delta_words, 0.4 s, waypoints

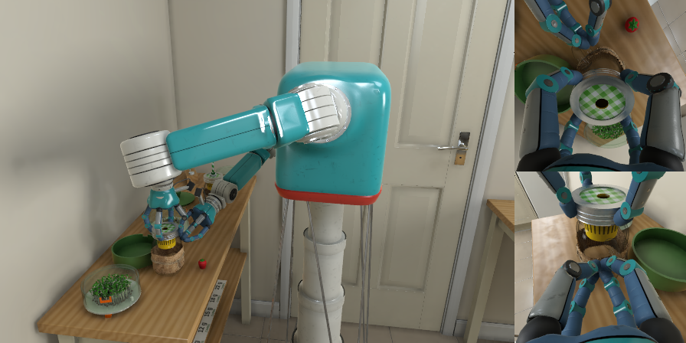R -218 574 1006, -51 34 -79, -47 66 59, 0, tips 0 -6 122, 8 0 123, 0 6 123, -9 0 124. L -256 521 952, 0 100 0, 100 0 -9, 66, tips 0 40 123, 36 0 123, 0 -40 123, -43 0 123. Base. Camera 1492, 0 35 94, 100 0 0

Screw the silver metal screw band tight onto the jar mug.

R left 2 away 1 tipaway 0t500503498i496500498m500493497r507500497 L right 3 down 4 cw 16 tipright 1 close 15t500470488i460500479m501542481r542500483 B500500500
